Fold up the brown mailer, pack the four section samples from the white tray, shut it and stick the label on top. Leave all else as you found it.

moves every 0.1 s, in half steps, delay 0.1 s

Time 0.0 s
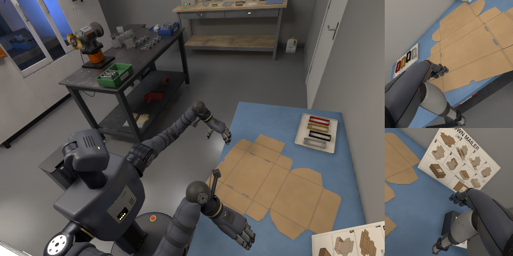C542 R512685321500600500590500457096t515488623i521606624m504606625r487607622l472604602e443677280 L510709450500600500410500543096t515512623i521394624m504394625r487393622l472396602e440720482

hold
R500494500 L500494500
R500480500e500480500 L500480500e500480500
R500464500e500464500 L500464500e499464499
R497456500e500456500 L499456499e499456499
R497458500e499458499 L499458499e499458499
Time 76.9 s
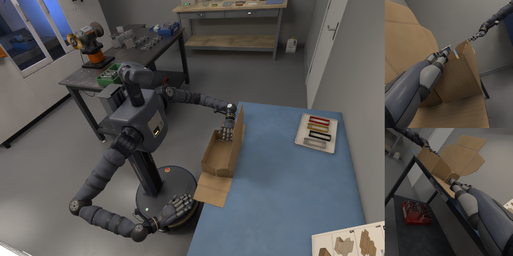C542 R451751367548581534565441548028t555604574i526641601m505653602r483645597l461623585e344710365 L521736475476580444506558581030t556396574i527356596m504346601r483355597l460377586e480721573

R504574479497502506500i500499500e521518493 Ll499500499
R510560487496502504500i501503496e521520495 Ll499500499
R520536505t501500500e518516496 Ll499501499
R529514522e517510494 Lt500499500l499501499
R533504535500500500500t499500500e513508496 Ll499500498
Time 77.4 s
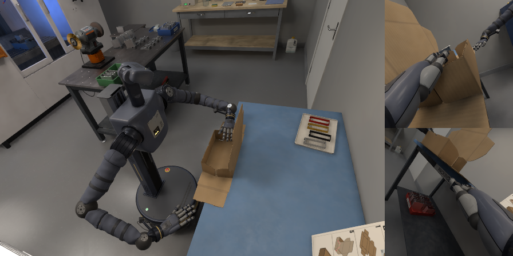C542 R454765365546583532568444548028t557604574i527640601m505653602r483645597l461623585e349714364 L521736475476580444506558581030t555396575i527356596m504346601r483355597l460377586e480721573

R533492543t497501500i500503496e510500493 Ll499499497
R527452543499498501500 Ll499499496
R520412539496496504500t496501500i500499500 Lt501500500
R520396531494492506500t501500500i500503496 Ll499499496
R527398524494488509500e526422444 Ll500499496
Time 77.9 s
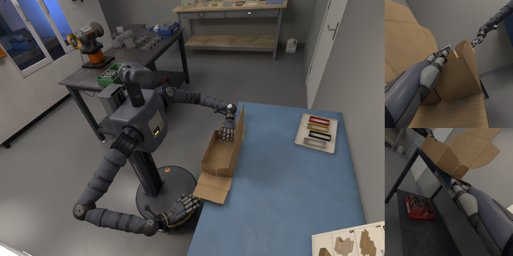C542 R462749376542585532568447552026t553605574i526639603m505653603r483645597l461623585e351705357 L521737475475580445505558581030t556396574i527356596m504346601r483355597l459376581e480721573

R533408518494484509500e546422441 Lt501501501l500500498
R538420518494480506500m499501499e559428445 Ll501500500
R543434522499480501500i500499500e564430451 Lt499500501l501500502
R541452526501482499500i501503496m500502498e569426458 Lt499500501l501501503
R531472519501488499500e549454475
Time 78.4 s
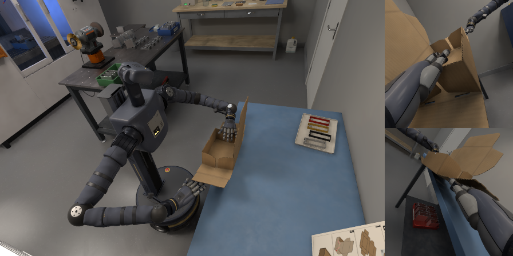C542 R472729383532588535560452564026t556604574i526639603m503652604r483645597l461623585e367684342 L521736475475579445504558581030t558396574i527356596m504346601r483355597l460375580e480721573

R521486512501494499500m501503497e527488490 Lt500501502l500501503
R516490510503494497500e516524498 Ll500501503
R517492511503494497500i500503496m501503496 Lt499501502
R519492512501494499500i500499500m501503496 Ll500501502
R521492518501492499500i500503496m502501498 Lt497500501l501501502
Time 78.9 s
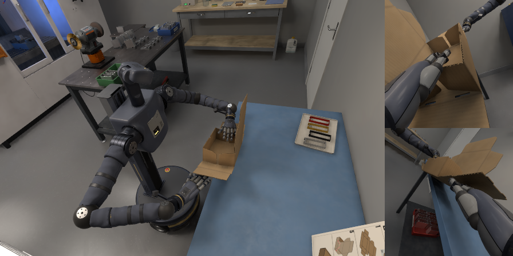C542 R476726385532587538556450566028t556604574i527641600m503654602r483645597l461623585e372687341 L521736475475579444504559581031t558397574i527356596m504346601r483355597l459375582e480721573

R533492532503488497500i500503496m502502497 Lt495499501l501502503
R543492542503488497500m502501498 Lt496499501l501503504
R542492540503488497500m501503495 Lt497499501l500504504
R533494532503490497500m500503495 Lt497499501l500503504
R519498518m499504494 Lt499500500l499503503
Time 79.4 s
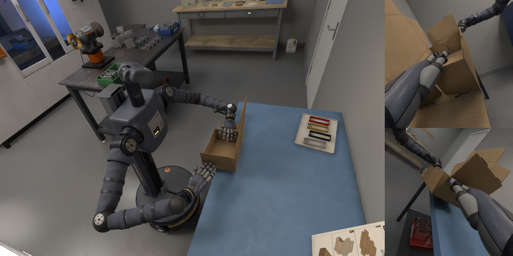C542 R485724395530584545546446570027t556604574i526640601m506652604r483645597l461623585e385705343 L521736475476579444505558581030t553395575i527356596m504346601r483355597l461377585e480721573

Rm499504494 Lt501500500
Rm499504493
R503500500m499504492 Lt503501500
Rt501499501i500503497m499502497 Lt502501500
Rt509491507i499497503m499497503r500499501 Lt502501500
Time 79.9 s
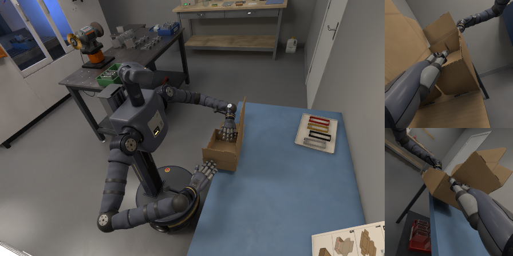C542 R486723396530584545546446570029t556604574i526641600m506654600r483645597l461623585e386706344 L521736475476580444505558581029t554395574i527356596m504346601r483355597l461379587e480721573

Rt523463523i497484514m499487512r501492508l501498502 Lt503501501
Rt512434540i496472521m499467522r503483514l504493508
Rt476412544i496472517m499466518r504475517l508486514 Ll498501501
Rt441417529i498481510m500473511r503477514l509485513 Ll498500501
Rt451446510m500485504r502483508l507491508
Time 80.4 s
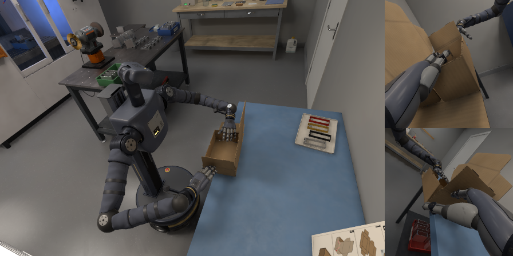C542 R486723396531584545546446570072t560528621i522611622m504619623r486624614l466614595e386706344 L521736475476580445505558581031t557397574i527356596m504346601r483355597l460378586e480721573

Rt469473498m500487501r501487506 Lt501501500l499500500
Rt488490497m500490500l501498502 Lt501501500l498500499
Rm500497500l501497502 Ll499500500
Rm500502500 Lt501501500
R504496501t499512501i500490501m500492500r500491500l501493504 Lt500500501
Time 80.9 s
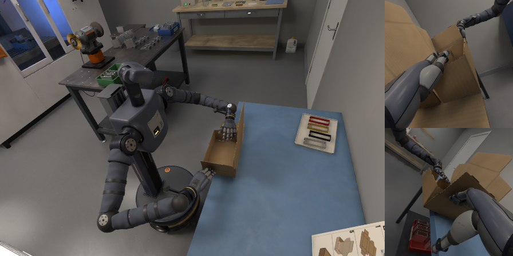C542 R486723396530584545546446570096t515488623i521605625m504605625r487607622l472604602e386706344 L521736475476580445505558581031t556397574i527356596m504346601r483355597l460377585e480721573

R510490507501498501500t500517501i500487501m500488500r500488500l501492505 Lt500500501l499500499
R514484511503496500500t500515501i500488500m500488500r500489500
R519478510501494499500t500512500i500490500m500488500r500489500l501492504
R520474511501494499500i500491500m500495500r500489500l500489503 Lt501500500l498501500
R521474512i500496500m500495500r500490500l500495502 Ll498500499
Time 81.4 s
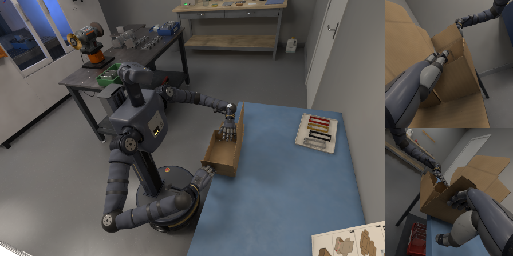C542 R490718398529583548543444571063t515508624i521586626m504586625r487589622l473591609e392708344 L521736475476580445505558581030t555396574i527356596m504346601r483355597l460378586e480721573

R521474512501496499500i500497500m500497500r500495500l500495501 Ll498500498
R523474514501494499500t500506500m500498500r500497500l500498500 Lt501501501
R521476515503494500500t500514499i500494500m500497500 Ll498499497
R521480518501494501500t501519498i500492499m500496499 Lt501501501l498499497
R520484520500494500500t500495500i500500499m500501500 Ll498498496
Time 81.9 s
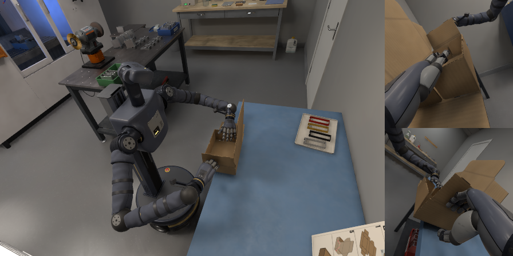C542 R495711402527582550539443572043t516522624i521579625m504579625r487583622l473585609e402709345 L521736475476580444505558581031t557396574i527356596m504346601r483355597l460378586e480721573

R517490522501494499500i500504500m500504501 Ll498498495
R517496528500494500500m500506501e528502505 Ll499497494
R519502535500496500500m500505500 Ll499497494
R520506542500496500500 Ll499497494
R520510545500496500500m499500500 Lt500500501l498498494
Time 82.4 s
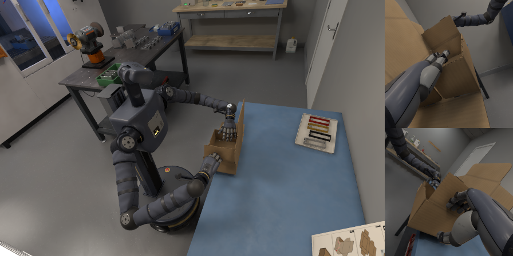C542 R499710411525582552535443574056t515511624i521579625m504584625r487583622l473586609e410711347 L521736475476580445505558581031t557396574i527356596m504346601r483355597l460375582e480721573

R519518541499496501500i500505500m500499500 Ll498498494
R515526537494496503500i500507500 Ll499498494
R510528527490498504500i500508500 Lt498500500l500499497
R507534521483498506500i500509501m500502501
R509538520468496513500i500509501 Ll501501502
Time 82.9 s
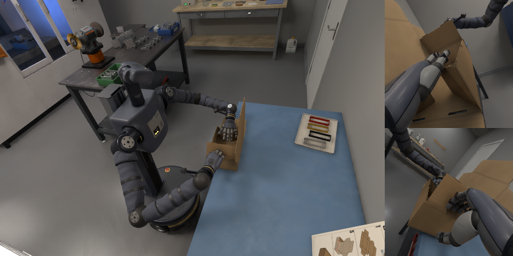C542 R502717418521586546535449579056t515511624i521581625m504582625r487583622l473586609e417713350 L521737475475580445505558581031t556396574i527356596m504346601r483355597l458372575e480721573

R507540518449496523500i500508500 Lt499500501l501502503
R507542515441498526500 Lt498499501l501502503
R506536508442500522500i500497500 Ll501502504
R504524504456500516500i500495500 Lt500499500l501502504
R501510501 Lt501500499l501502504
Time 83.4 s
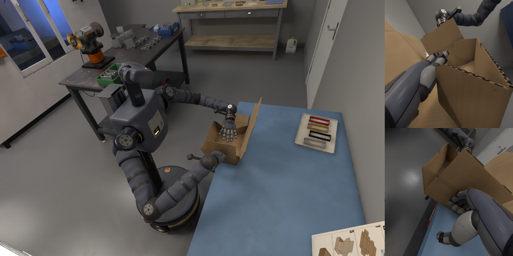C542 R503727420501600502538498592059t515510624i521585626m504583626r487583622l473586609e434703353 L521738475475580445504558582030t555396575i527356596m504346601r483355597l459375580e480721573

R500502500496500501500
Ll500502503
Lt501500500l500502503
hold
Rm500500499 Lt500500501l500500501
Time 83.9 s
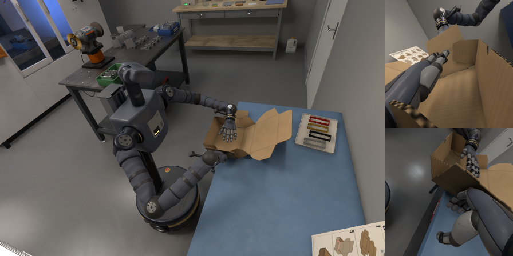C542 R503728420500600500539500592058t515510624i521583625m504583626r487583622l473586609e435702353 L521737475475580445504558582030t556396574i527356596m504346601r483355597l460378585e480721573

R499498501 Lt500500501
hold
hold
Lt499499500
hold
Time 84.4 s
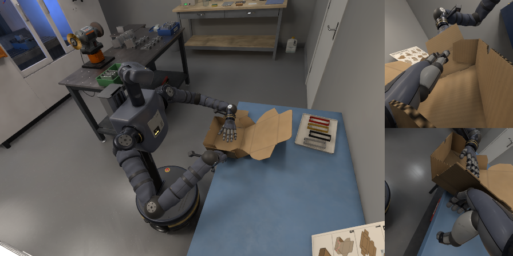C542 R503727420500600500538500592058t515510624i521583625m504583625r487583622l473586609e435702353 L521737475475580445504558582031t557397575i527356596m504346601r483355597l460377585e480721573

Rt500504500i500496500m500497500r500496500l500497500
R501508499500496500500t500505500i500495500m500496500r500495500l500496500 Lt499500500
R503516497500494500500t500505500i500495500m500495500r500495500l500496500
R506522497500492500500t500504500i500495500m500496500r500495500l500496500 Lt499499500
R506522497500490500500t500504500i500495500m500496500r500495500l500496500
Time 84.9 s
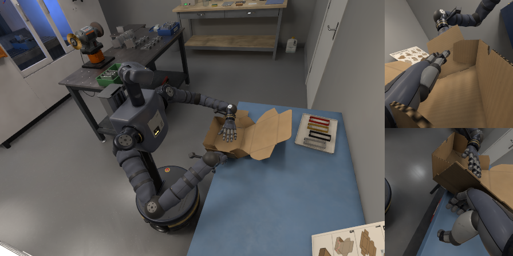C542 R504730419500600500535500594047t515516624i521577625m504578625r487578622l473581609e435704354 L521737475475580445504558582031t556397575i527356596m504346601r483355597l460377585e480721573

R504520496500492500500t500504500i500495500m500496500r500495500l500496500
R503514497500494500500t500504500i500495500m500496500r500494500l500496500
R501508499t500504500i500495500m500496500r500494500l500496500
R499504499t500504500i500495500m500496500r500494500l500496500
R499504496t499504500i500495500m500496500r500494500l500496500
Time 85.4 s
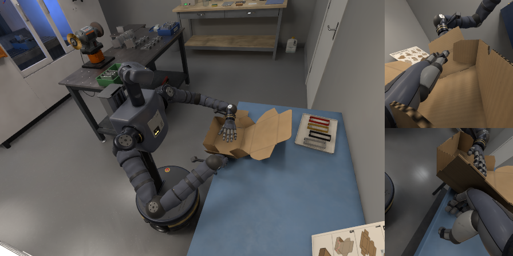C542 R505734419500600500530500595034t516521624i521570625m504572625r487569622l472574609e435705355 L521737475475580445504558582030t555396574i527356596m504346601r483355597l460377585e480721573

R497502494t499504500i500495500m500496500r500494500l500495500
R497502494t500504500i500495500m500496500r500494500l500495500e496492493
R497500494t500504500i500495500m500496501r500494500l500495500e496492493
R498500493t500505500i500495500m500496501r500494500l500495500
R498500493t500505500i500495500m500495500r500494500l500495500
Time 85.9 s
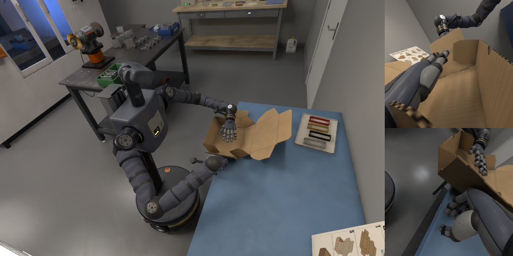C542 R504734417500600500530500595022t515527624i521562625m504566626r487559622l472567609e434704353 L521737475475580445504558582030t555396574i527356596m504346601r483355597l460377585e480721573

R497500492t500505500i500495500m500494500r500494500l500494500
R496498493501500499500t500505500i500495500m500494500r500494500l500494500
R496498493t500505500i500494500m500495500r500495499l500494500
R497498492504500499500t500505500i500494500m500494500l500494500
R497498492506500500500t500505500i500494500m500494500l501494500
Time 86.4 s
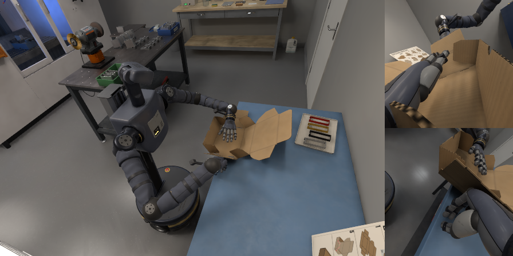C542 R503734415501600501530499595008t515534624i521555626m504558626r487552622l472559610e433704352 L521737475475580445504558582030t555396574i527356596m504346601r483355597l460377585e480721573

R498498493504500499500t500505500m500494500l501495500
R499498496504500499500t500505500m500495500
R497498497t500505500
Rt500505498i500497499m500498499
Rt501514495i500493497m500497498
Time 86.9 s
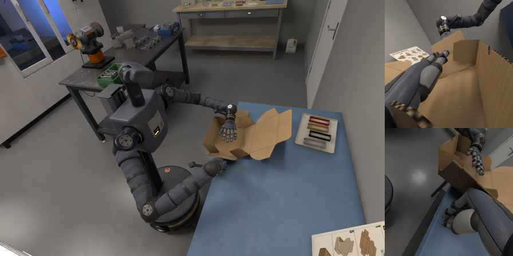C542 R503733414502600505530495595000t515540625i521551626m504550626r487551621l473553610e430705351 L521737475475580445504558582030t555396574i527356596m504346601r483355597l460377585e480721573

Rt501515494i499491496m500496498
Rt501512496i499493497m500498499
Rt501502499i499497499m501500500
Ri500497499m501500500
R500502500496500501500t501502499i500497499
R501504501493500502500m499499500
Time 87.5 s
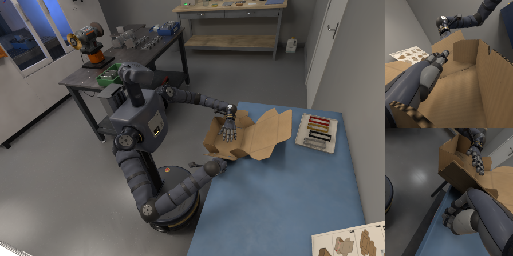C542 R503734414501600504530496595000t515541624i521551626m505550625r487551621l473553610e431704352 L521737475475580445504558582030t555396574i527356596m504346601r483355597l460377585e480721573

R500506503489500503500
R500508503487500504500
R500508503489500503500
R501508501489500503500
R501508501492500503500
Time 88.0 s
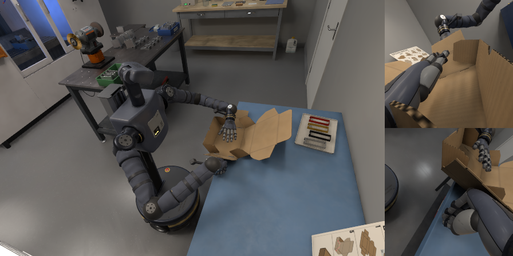C542 R503736414498600493530507595000t515541624i521551626m504549625r487551621l473553610e434703353 L521737475475580445504558582030t555396574i527356596m504346601r483355597l460377585e480721573

R500508500493500502500
Rt500503499
hold
hold
R490494476 L510482532522494488500
R478490451 L519464563546488475500
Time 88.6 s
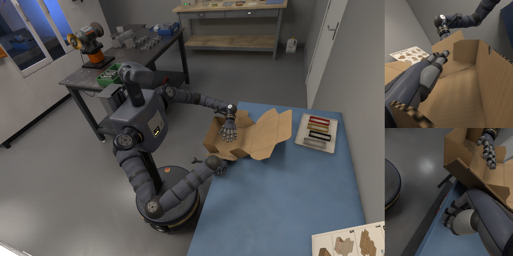C542 R503737413497600490530510595000t514541624i521551626m504549625r487551621l473553610e434702352 L521737475475581447505556583030t555396574i527356596m504346602r483355597l460377585e481718575

R471486444500500500500 L518450570560486470500
R471482447 L514450563568486471500
R480468458 L512456548575486481500
R485454472 L507470530579484493500
R488438480 L507490510571482502500
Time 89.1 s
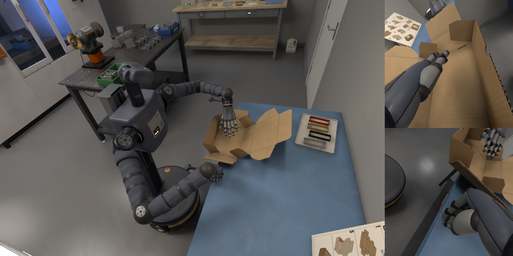C542 R496730400498600490530510595000t514541624i521551626m504549625r487551621l473553610e425698346 L527726494500600504500496600030t555396574i527356596m504346602r483355597l460377585e491699578

R488428483 L506508500555486504500
R486424483 L501522496533494504500
R480430480500502500500 L499528499
R463440469501514499500e460466478 L499530501
R446450458504528499500 L499530501
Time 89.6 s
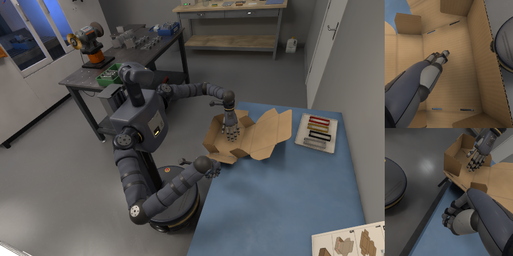C542 R491711395498600491532510594000t514541624i521551626m504549625r487551621l473553610e421690343 L528730496496593538492462592030t555396574i527356596m504346602r483355597l460377585e498699569

R426458450508544497500 L497530503
R416464449510554496500 L496526507m500501501
R424470457508552494500 L494522500m500501501
R444478471507544496500 L494518486
R471490483506526500500 L492516465m501504504
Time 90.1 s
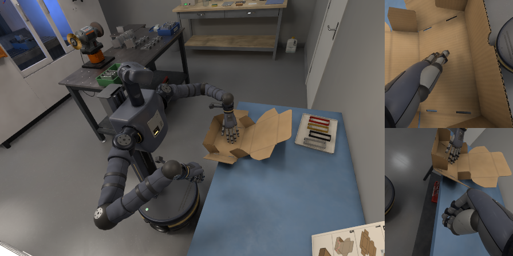C542 R471701383500600498569501572000t514541624i521551626m504549625r487551621l473553610e387679337 L527735496498594534491466593031t555396574i527356596m503343598r483355597l460377585e496701570

R493498493503508500500 L491512449509500503500m502505506
L488512435
L483512425
L481512420m503505506
L481514417m504506506e533506418
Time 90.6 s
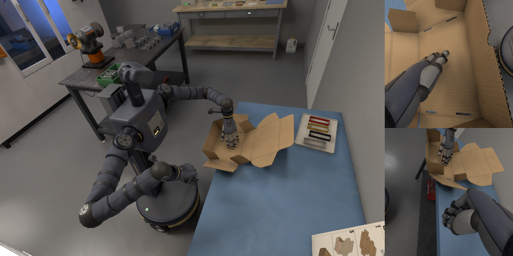C542 R469700382500600500574500567000t514541624i521551626m504549625r487551621l473553610e384678337 L524735480498594534490466594031t555396574i527356596m502344598r483355597l460377585e503704556

Rt501504499i500497499 L480514414m504506507
L481514417
L481514422m505505506
L484514431
L484516442m505505506
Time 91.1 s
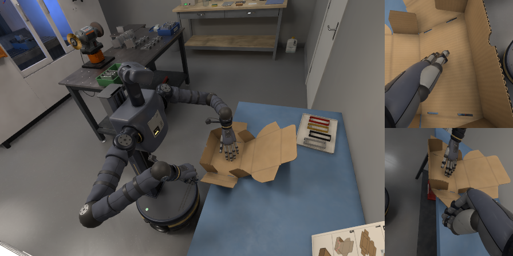C542 R469700382500600500574500567000t515542624i521551626m504549625r487551621l473553610e384678337 L520734459498594533490467594030t555396574i527356596m503347601r483355597l460377585e508705538

L487516456m505506506
L491516475
L496516490m505505506
Lm505505506
Lm504505506
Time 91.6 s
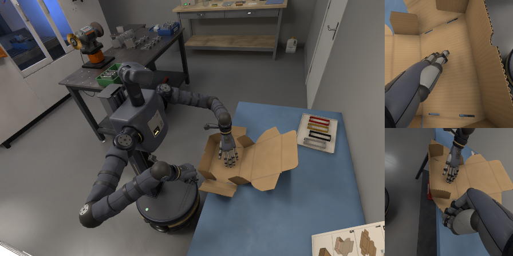C542 R469700382500600500574500567000t515542624i521551626m504549625r487551621l473553610e384678337 L518734451498595533489467594029t555396574i527356596m505347603r483355597l460377585e508706532

Lm504504504
hold
R504502496
R504504493 Lm503503504
Lm503503504
Lm503503504
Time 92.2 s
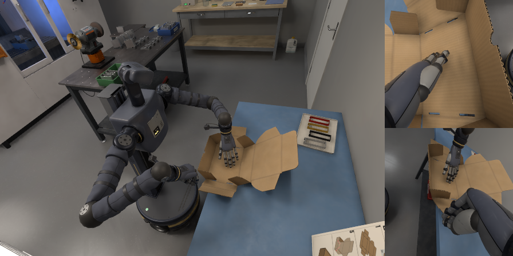C542 R469700381500600500574500567000t515542624i521551626m504549625r487551621l473553610e384678337 L518734451498595533490467594029t555396574i527356596m505347603r483355597l460377585e508706532

Lm503503503
Lm503502503
hold
Rt506505499i500502500m500502500
Rt526515495i502530503m499516505r499508503l499502500 Lm503503503
Rt543528483i505564493m499551506r496533506l493515502 Lm502504504
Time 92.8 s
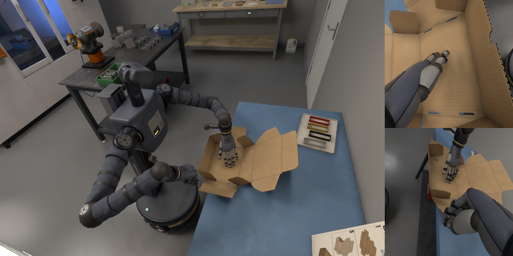C542 R469700381500600500574500567000t522545624i522559627m503553626r487552622l473553610e384678337 L518734451498594533490467594030t555396574i527356596m505345601r483355597l460377585e508706532

Rt542540469i506578477m500587488r495564497l485538497 Lm502503503
Rt521544460i503560471m502582474r496578478l485555485 Lm502504504
Rt503535465m502553471r499560472l494553475 Lm502505505
Rt496521479m501517486l500530482
Rt492510491i500505494m500507493r500510490l503513489 Lm502505506
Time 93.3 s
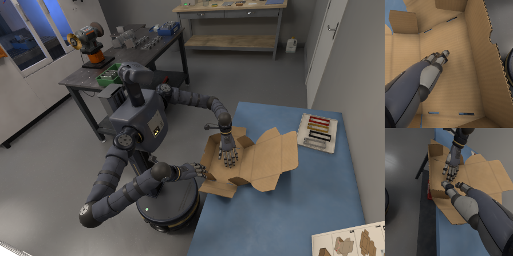C542 R469700381500600500574500567033t563597579i527640601m504650606r482639604l458614593e384678337 L518735451498594533490467594030t555396574i527356596m505346600r483355597l460377585e508706532

Rt493504499r500503496l502505495 Lm502506506
Rt495502500
Re507512501 Lm502506506
Re513528501 Lm502504505
Re517536503
